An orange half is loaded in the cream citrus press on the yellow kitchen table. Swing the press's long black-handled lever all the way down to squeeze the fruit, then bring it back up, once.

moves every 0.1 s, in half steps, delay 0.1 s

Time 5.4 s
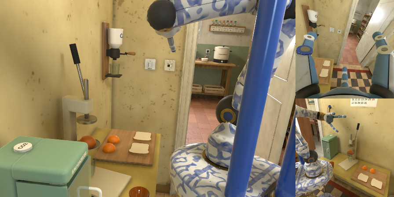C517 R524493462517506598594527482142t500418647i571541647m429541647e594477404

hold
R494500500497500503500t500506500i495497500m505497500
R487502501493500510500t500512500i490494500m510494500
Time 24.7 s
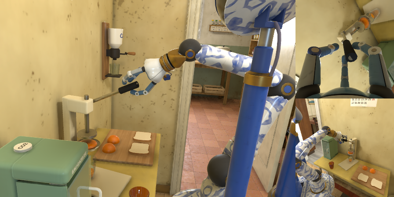C517 R489541459421555527497542409046t500472647i530517649m475515648e613536435

R429424523t500501500m501499499
R420434526500500500500i493497499
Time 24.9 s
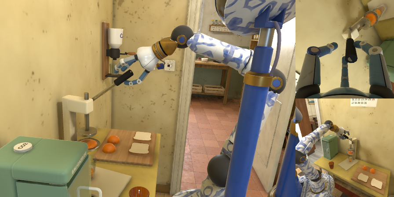C517 R481532462422556527498541409047t500471647i531518649m474515647e603532435

R413444527i492496498
R407458530500500503500i491496498
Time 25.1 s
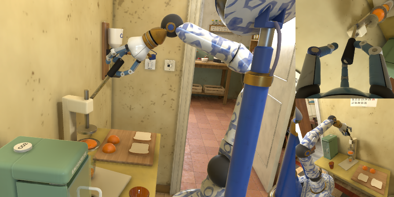C517 R472526465422557527499541409044t500472647i529517649m475514647e590529433

R404468533500500503500t500499500i492497498m499500500
R404478533i494497498
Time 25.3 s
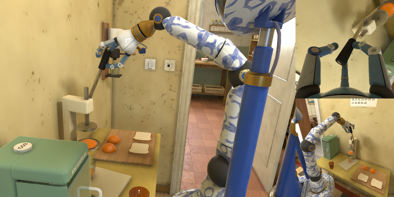C517 R462522468422557526499541409041t500472647i525515647m475514647e577528430

R406488531
R423498529501500504500t500499500
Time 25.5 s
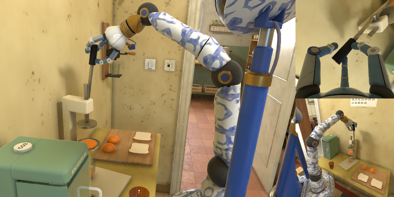C517 R452521471422557526499541409041t500472647i524514647m475514647e562530426

R436504525
R448506521i499500499
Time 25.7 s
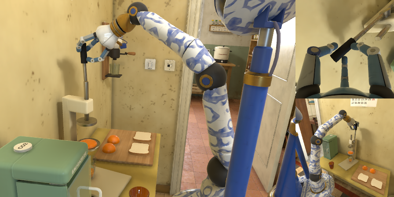C517 R445521474422557526500542409040t500471647i523514646m474514647e553532426

R458508517
R477506511
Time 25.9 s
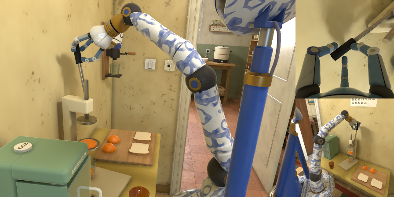C517 R440522475422557526499541409040t500471647i522513645m474514647e547534428

R491502505i501501501
Ri502500501
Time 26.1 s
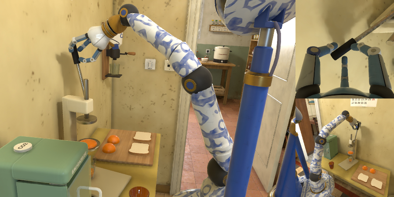C517 R440522476422556526499542409041t500471647i522514645m474514647e546534428

hold
R497502503t500498500i505502502m498502500
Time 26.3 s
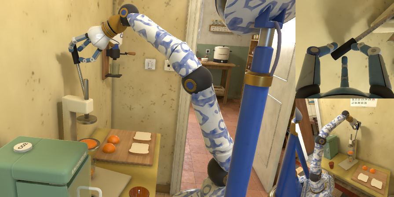C517 R440522476422556526499542409041t500471647i523514645m474514647e546534428

R500500503t500492500i511505502m493504500
R507496499t500487500i518509502m489507500
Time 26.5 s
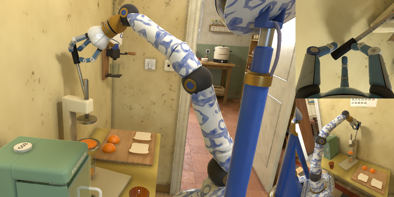C517 R440522476422556526499542409047t500468647i526516646m472516647e547534428

R523486492t500483500i523512500m486508500
R543474487t500483500m484509500
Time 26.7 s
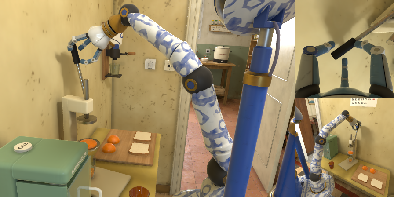C517 R442520475421556527499542409069t500458647i539522647m465520647e549533427

R563460482t500482499i514508499m484510499
R576452475t500482500i512507500m484510500
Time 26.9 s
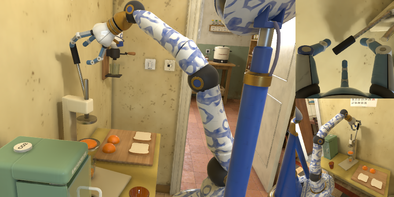C517 R448516473421555527499542409091t500447647i548527647m455526647e555531427

R584446473499498499500t500482500i513508500m484510500
R586446471t500484500i514509500m484509500
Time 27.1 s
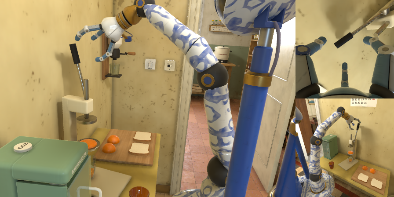C517 R458510470421555526499541409113t500435647i556532647m445532647e561530427

R578452475t500486500i515509499m484509499
R568458479
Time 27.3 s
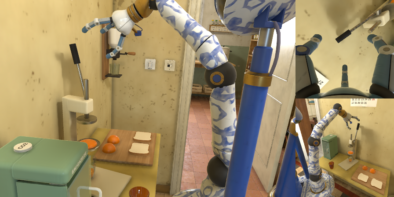C517 R467505467421555526499541409135t500425647i566538647m435538647e567529427

R550470483t500493500i505503500
R533480488
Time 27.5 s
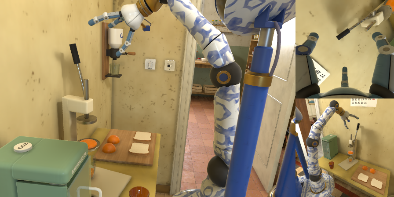C517 R472501465421556526499541409142t500420647i571541646m429541646e570528428

R516490493
hold
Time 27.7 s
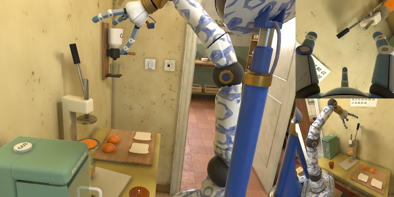C517 R475500464421556526499541409142t500418647i571541647m429541646e570528428

R500500500
hold
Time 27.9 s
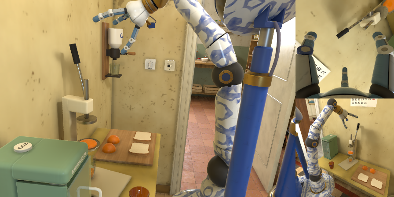C517 R475500464421556526499541409142t500418647i571541647m429541646e570528428

hold
hold
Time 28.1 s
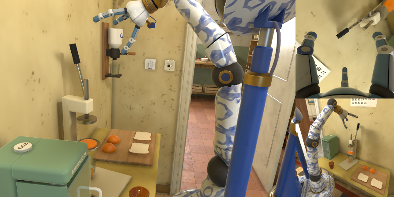C517 R475500464421556526499541409142t500418647i571541647m429541646e570528428

hold
hold
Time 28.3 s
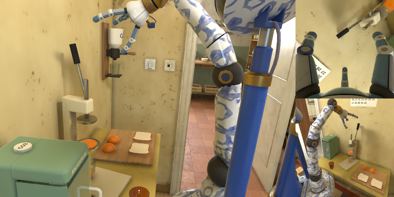C517 R475500464421556526499541409142t500418647i571541647m429541646e570528428

hold
hold
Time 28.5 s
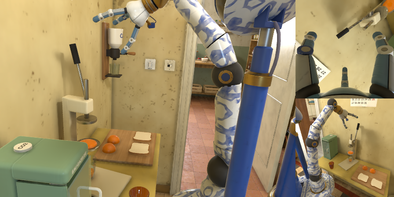C517 R475500464421556526499541409142t500418647i571541647m429541646e570528428

hold
hold
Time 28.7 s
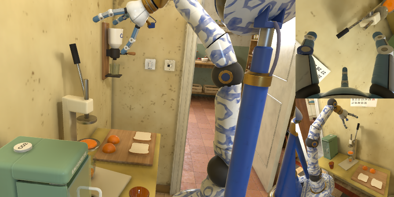C517 R475500464421556526499541409142t500418647i571541647m429541646e570528428

hold
hold
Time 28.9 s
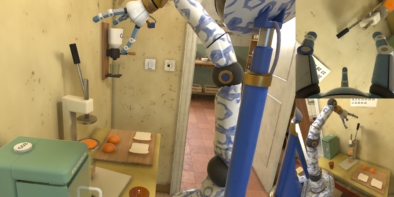C517 R475500464421556526499541409142t500418647i571541647m429541646e570528428

hold
hold
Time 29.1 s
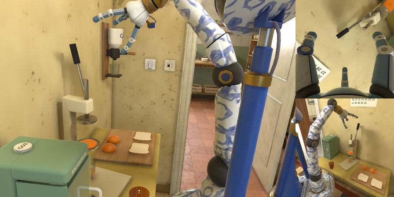C517 R475500464421556526499541409142t500418647i571541647m429541646e570528428

hold
hold
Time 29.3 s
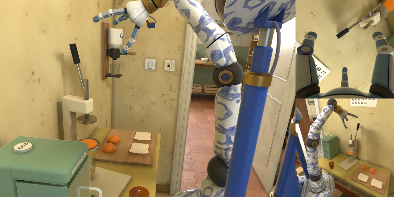C517 R475500464421556526499541409142t500418647i571541647m429541646e570528428

done
